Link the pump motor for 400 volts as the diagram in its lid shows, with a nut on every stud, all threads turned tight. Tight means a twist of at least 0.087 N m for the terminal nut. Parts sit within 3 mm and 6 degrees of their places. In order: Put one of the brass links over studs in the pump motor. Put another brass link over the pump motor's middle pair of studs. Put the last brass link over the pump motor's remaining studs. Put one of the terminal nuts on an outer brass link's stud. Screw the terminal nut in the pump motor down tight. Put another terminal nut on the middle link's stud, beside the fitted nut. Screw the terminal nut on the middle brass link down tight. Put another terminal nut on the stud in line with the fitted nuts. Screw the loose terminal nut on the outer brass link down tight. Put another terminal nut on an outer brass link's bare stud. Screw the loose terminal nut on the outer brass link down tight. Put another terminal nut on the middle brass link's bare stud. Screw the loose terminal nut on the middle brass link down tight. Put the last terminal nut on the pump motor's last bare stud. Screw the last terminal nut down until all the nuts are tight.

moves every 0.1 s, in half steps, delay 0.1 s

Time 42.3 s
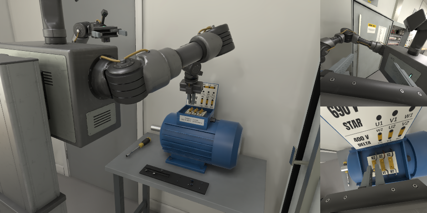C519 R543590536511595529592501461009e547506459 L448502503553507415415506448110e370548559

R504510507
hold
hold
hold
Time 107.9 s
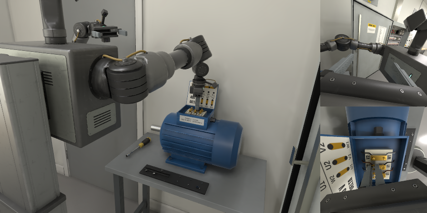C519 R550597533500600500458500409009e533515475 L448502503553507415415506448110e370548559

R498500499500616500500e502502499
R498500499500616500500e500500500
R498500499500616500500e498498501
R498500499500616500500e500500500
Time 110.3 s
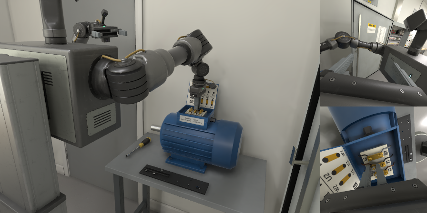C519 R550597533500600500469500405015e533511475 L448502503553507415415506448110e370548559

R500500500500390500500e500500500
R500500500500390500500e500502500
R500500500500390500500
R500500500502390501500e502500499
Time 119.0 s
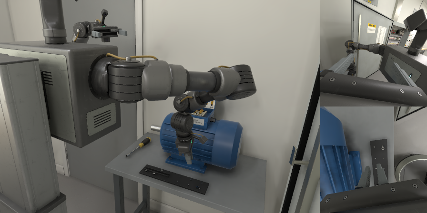C519 R535642469525596514476520405019e563541438 L448502503553507415415506448110e370548559

R502562484474478489500e475558533
R503552488479482492500
R502540492485486494500
R502526494489490495500
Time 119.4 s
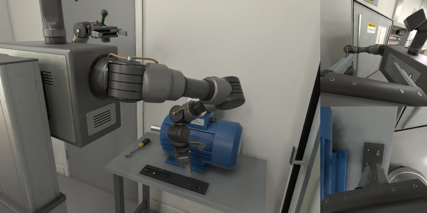C519 R536654466530595502492505400019e558551444 L448502503553507415415506448110e370548559

R499514496492494498500
R501504498
hold
R500500500
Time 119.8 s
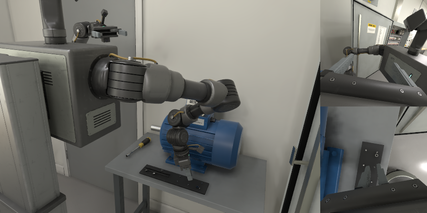C519 R536657465531595499496500400019e557552445 L448502503553507415415506448110e370548559

hold
hold
R515500490500502500500
R530500479
R533500478501502498500
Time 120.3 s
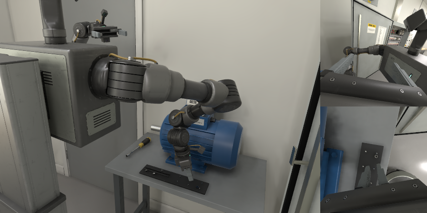C519 R540657463531595498495500400019e559552442 L447502503553507415415506448110e370548559

R523498485501502498500
R510498492
hold
hold
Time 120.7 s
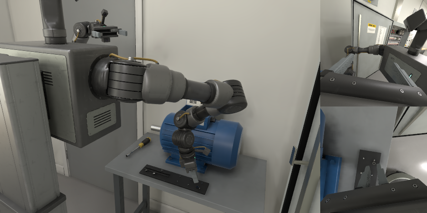C519 R542657461532595498494500400019e560551439 L448502503553507415415506448110e370548559

hold
hold
hold
R500502500
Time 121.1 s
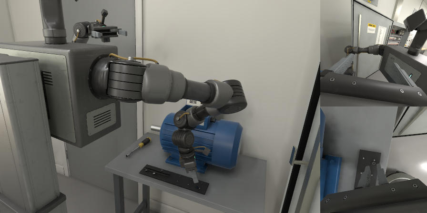C519 R542657461532595498494500400019e560551439 L448502503553507415415506448110e370548559

hold
hold
hold
R506514500500502500500
R511530499e502530478
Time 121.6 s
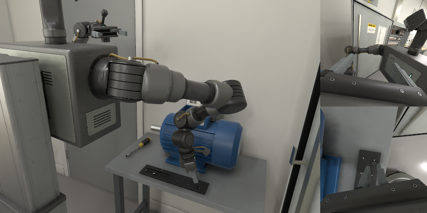C519 R542658461532595498494500400019e560552439 L448502503553507415415506448110e370548559

R513536497500504500500
R513534497
R508528500
R506522500
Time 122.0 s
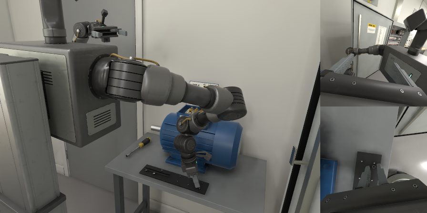C519 R545664461532595497492500400019e560558436 L448502503553507415415506448110e370548559

R502512499
R502506499
hold
hold
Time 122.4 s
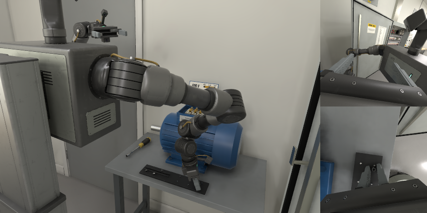C519 R545667461532595498492500400019e560559435 L448502503553507415415506448110e370548559

hold
R500500500499500502488
hold
R500500500500500500500
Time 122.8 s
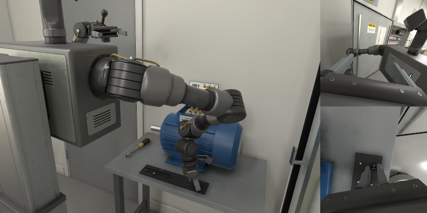C519 R545667461531595497492500400010e560559435 L448502503553507415415506448110e370548559

hold
hold
R500500500500500500497
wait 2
R500480500
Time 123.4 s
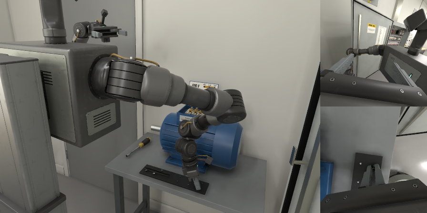C519 R545667461531595497492500400009e560559435 L448502503553507415415506448110e370548559

R499458502502496501500
R498432508505490503500
R496414509509482504500
R494402515513476506500
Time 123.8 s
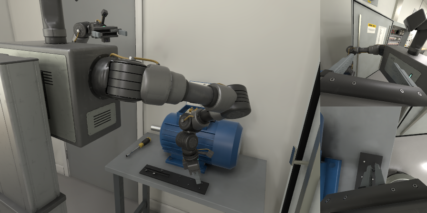C519 R545654462530595503499504400009e564550431 L448502503553507415415506448110e370548559

R493400519515472506500e532430449
R495398528515470504500e522432454
R497398534512468503500e516432463
R500402539506470500500e508432484
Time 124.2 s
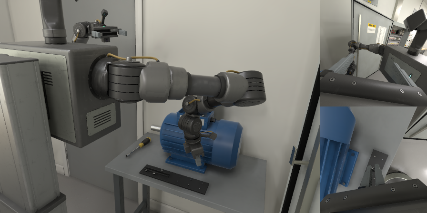C519 R544633468524595519520514403009e569536422 L448502503553507415415506448110e370548559

R501402544503470497500e503436497
R502404548501472496500e498438506
R504408549499472496500
R507408553497472495500
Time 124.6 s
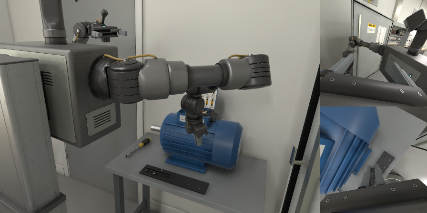C519 R544612477522594525540515410009e569522422 L448502503553507415415506448110e370548559

R507412558495472495500e486430523
R510416565496470493500e480424528
R512424573496468493500e480436530
R515438583495468495500e478456538
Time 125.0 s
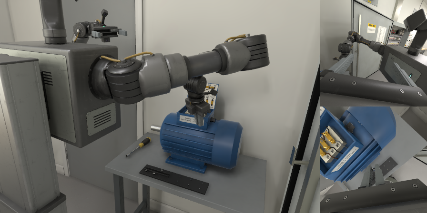C519 R546595490521594527560509420009e566508427 L448502503553507415415506448110e370548559

R519454592495468495500
R522472597497470495500
R525486602497470495500
R526500604497470495500
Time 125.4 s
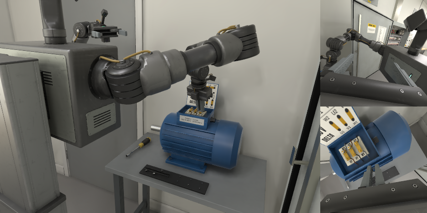C519 R551588511518594528576505436009e561505438 L448502503553507415415506448110e370548559

R525508600497472495500
R523512585497476495500
R519514563497482495500
R513516538499488498500
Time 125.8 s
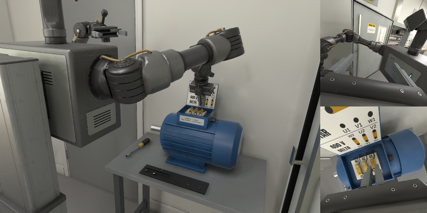C519 R556590530515595528587500451009e554508451 L448502503553507415415506448110e370548559

R508516519499492498500
R504510507
hold
hold
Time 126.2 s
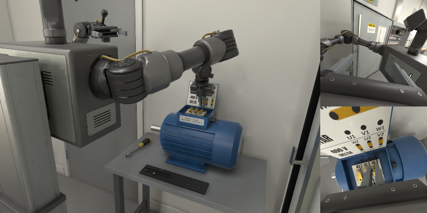C519 R557592531515595528588500453009e552509454 L448502503553507415415506448110e370548559

hold
R501506498
R501512498
R501514498
R500512500
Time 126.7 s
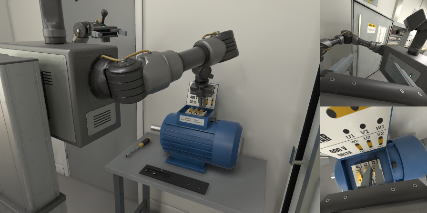C519 R557594531515595528588500453009e553510454 L448502503553507415415506448110e370548559

R500512500
R500510500
R500506500
R500504500
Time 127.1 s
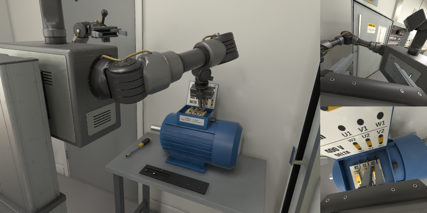C519 R557596531515595528588499453009e553511454 L448502503553507415415506448110e370548559

hold
R501504498499500502500
hold
hold
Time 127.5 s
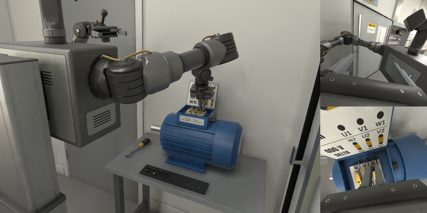C519 R557596531515595528588500453009e553512454 L447502503553507415415506448110e370548559

R500500500500500500500
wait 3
R500500500500500500506
hold
hold
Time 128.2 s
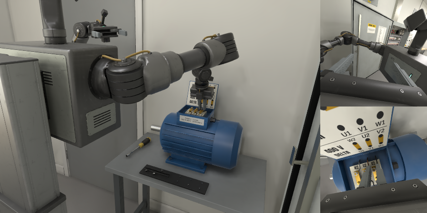C519 R557596531515595528588500453015e553512454 L448502503553507415415506448110e370548559

R501502498491500504500
R499506496481500509500
R497506497476500514500
R497504497474500514500
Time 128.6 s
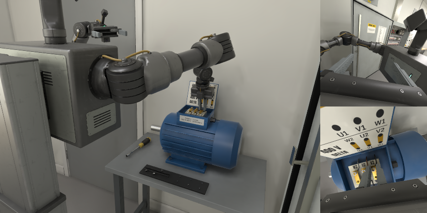C519 R557597531509598517588500453015e549512460 L448502503553507415415506448110e370548559

R497504495474498514500
R497504495474500512500
R497502497483502508500
R498498499493504504493
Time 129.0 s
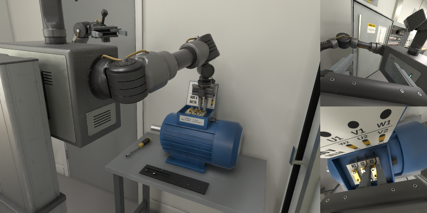C519 R556597530500600501588500453015e537514472 L448502503553507415415506448110e370548559

R501500498498502501500
R501500498500498500500
hold
hold
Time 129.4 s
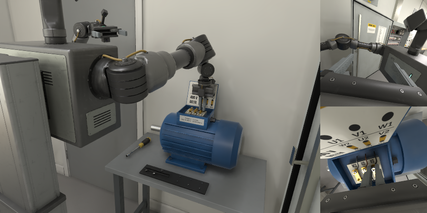C519 R556597530500600500588500453010e536515473 L448502503553507415415506448110e370548559

R501500498500500500497
hold
hold
R501502498500514500500
R501504498500536500500
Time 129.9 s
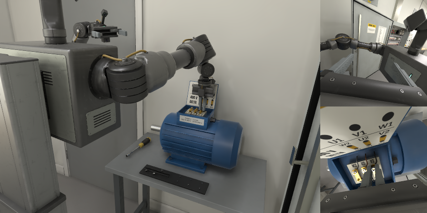C519 R556597530500600500588500452009e536515472 L448502503553507415415506448110e370548559

R501504498500568500500e499508502
R501504498498594499500e497504503
R501504498498608499500
R501504498500612500500e500502500
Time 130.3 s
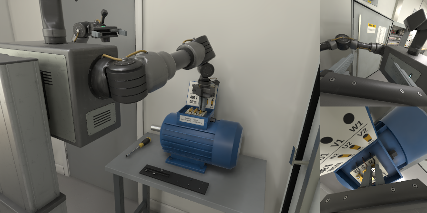C519 R556597530500600500552500414009e536516473 L447502503553507415415506448110e370548559

R501504498500612500500e503496497
R501504498500612500500e500500500
R501504498499612502500e500500500
R501504498499614502500
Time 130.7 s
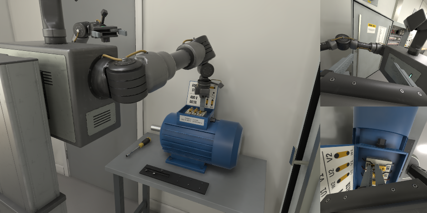C519 R556597530500600501465500406009e536516473 L447502503553507415415506448110e370548559

R501504498498614499500e497504503
R501504498498614499500e500500500
R501502498500612500500e500500500
R501502498499612502500e500502500
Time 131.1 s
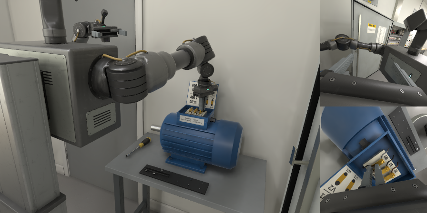C519 R556597530500600500408501461009e536516473 L447502503553507415415506448110e370548559

R501502498499612502500e500500500
R501502498500612500500e500500500
R501502498500612500500e500500500
R499502498500612500500
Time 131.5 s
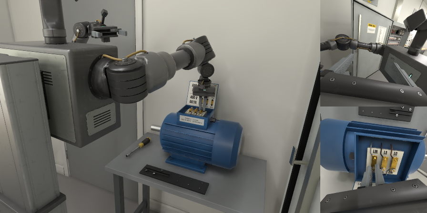C519 R556597530500600500405500531009e536516473 L447502503553507415415506448110e370548559

R499502498499612502500e499508502
R499502498499604502506
R499500498500568500500e500502500
R499500498500522500500
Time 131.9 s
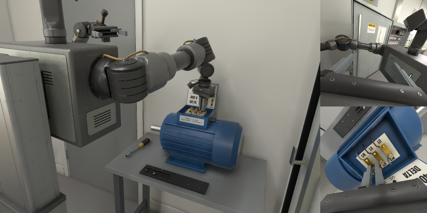C519 R556597530500600500455500589015e537517473 L448502503553507415415506448110e370548559

R500498500500460500500
R502498501500412500500
R500498500500388500500e496474499
R498500499500384500500
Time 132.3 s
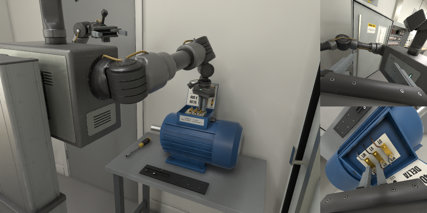C519 R556597530500600500424500565015e536514472 L448502503553507415415506448110e370548559

R498500499500384500500
R500500500500384500500e498494499
R500498500500384500500e500500500
R502500501500384500500e503500497
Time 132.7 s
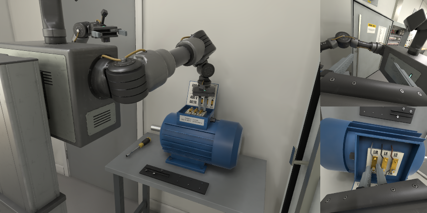C519 R556597530500600500401500487015e536512472 L447502503553507415415506448110e370548559

R500500500500386500500e500502500
R500500500500384500500e500504500
R500498500500386500500
R500500500500384500500e503498497
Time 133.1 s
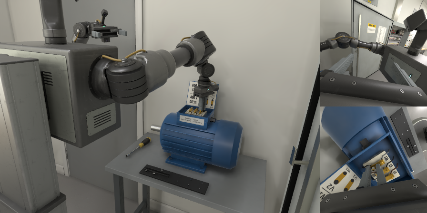C519 R556597530500600500443500418015e536511472 L448502503553507415415506448110e370548559

R500500500500384500500e502504499
R501500498500384500500e502504499
R500500500500384500500e501498498
R500500500500386500500e500500500
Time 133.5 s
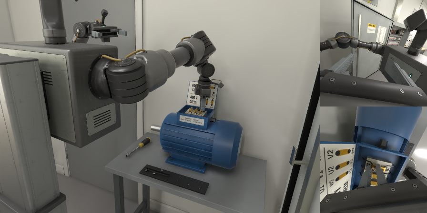C519 R556597530500600500523500403015e536512472 L448502503553507415415506448110e370548559

R500500500500384500500e502504499
R500498500500384500500e502504499
R500500500500386500500
R500500500500392500493e501496498
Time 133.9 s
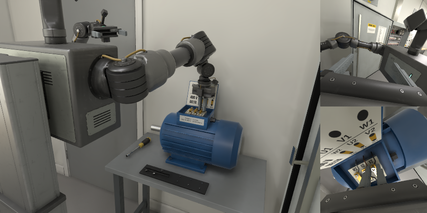C519 R556597530500600500588500452015e536512472 L448502503553507415415506448110e370548559

R500500500500428500500
R500500500500470500500
R500500500500492500500
hold
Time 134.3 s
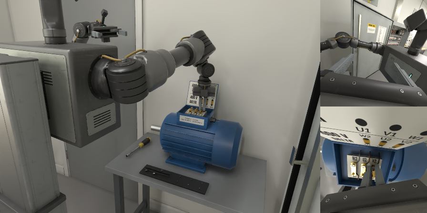C519 R556597530500600500600500493010e536511472 L448502503553507415415506448110e370548559

R500500500500500500497
hold
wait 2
R500500500500548500500
R500500500500594500500
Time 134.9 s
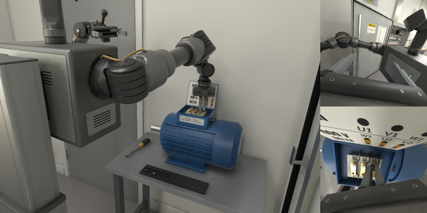C519 R556597530500600500598500481009e536512473 L448502503553507415415506448110e370548559

R500500500500614500500
R500500500500616500500
R500500500500614500500e505506497
R500498500500616500500e503496497
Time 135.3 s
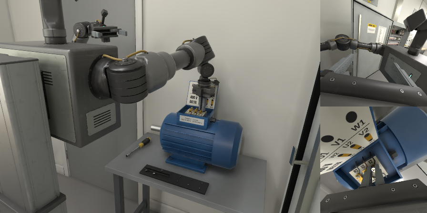C519 R556597530500600500544500410009e536516473 L447502503553507415415506448110e370548559

R501498498500614500500
R501498498500616500500e500500500
R501498498500616500500e500498500
R501498498498616499500e498496501
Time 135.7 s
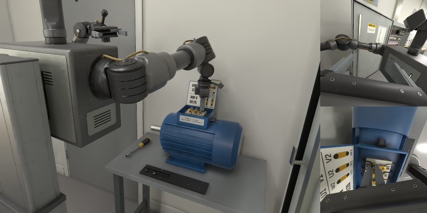C519 R556597530500600500462500408009e537516473 L448502503553507415415506448110e370548559

R501498498500614500500e498496501
R501498498500614500500e500500500
R501498498500616500500e500498500
R501498496498616499500e498498501
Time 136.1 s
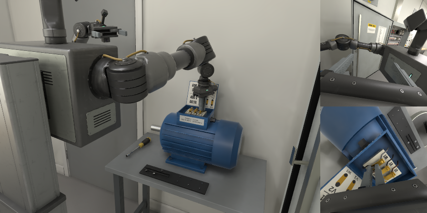C519 R556597531500600500406500466009e536516473 L448502503553507415415506448110e370548559

R501498496498616499500e498498501
R501498496500616500500e500500500
R499498496500614500500e502502499
R499498498500616500500e500500500
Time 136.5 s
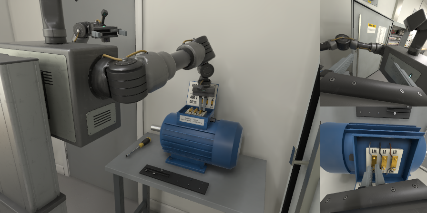C519 R556597531500600500407500538009e536516473 L448502503553507415415506448110e370548559

R499498498499616502500
R499498498499608502506
R499498498500572500500
R499498498500524500500
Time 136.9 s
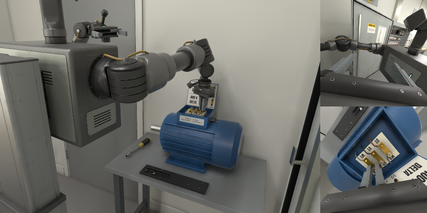C519 R556597530500600500455500589015e536518473 L448502503553507415415506448110e370548559

R499500498500460500500e503486495
R500500500500412500500
R500500500500390500500
R499498502500384500500
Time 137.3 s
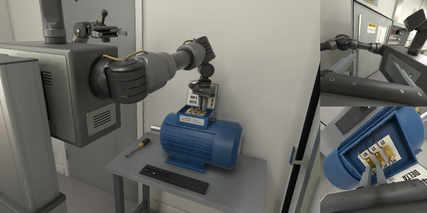C519 R556597530500600500413500548015e536515473 L448502503553507415415506448110e370548559

R500500500500386500500
R498500499500384500500
R501500498500384500500e501488496
R500498500500386500500e501496498
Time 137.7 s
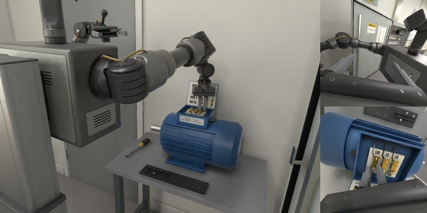C519 R556597530500600500403500476015e536512472 L448502503553507415415506448110e370548559

R502498501502386501500e502502499
R500500500500386500500
R501500498500384500500e500500500
R498498499500384500500e502504499
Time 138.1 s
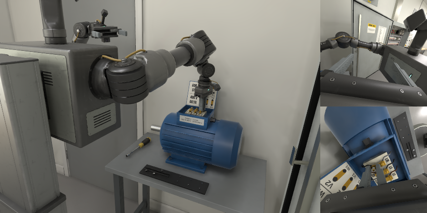C519 R556597530500600500452500412015e536511472 L448502503553507415415506448110e370548559

R500500500500386500500e502504499
R500500500500386500500e501496498
R500500500500386500500e501498498
R500500500500384500500e500502500
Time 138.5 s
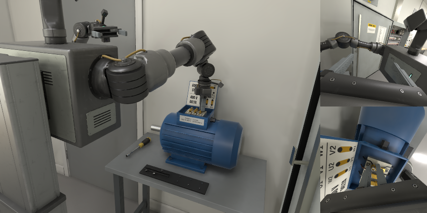C519 R556597530500600500543500410015e536511472 L448502503553507415415506448110e370548559

R500500500500384500500e502504499
R500500500502386501500
R500500500500384500500e503500497
R500498500500390500493e500504500
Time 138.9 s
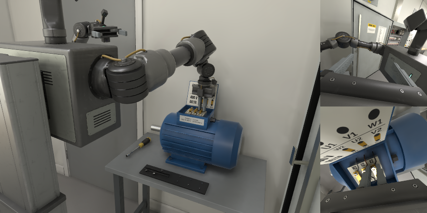C519 R556597530500600500592500461015e536511472 L448502503553507415415506448110e370548559

R500500500500428500500
R500500500500468500500
R500500500
R500500500500500500497
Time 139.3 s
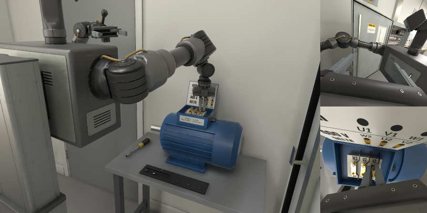C519 R556597530500600500600500494010e536511472 L448502503553507415415506448110e370548559

hold
hold
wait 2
R500500500500546500500
R500500500500594500500
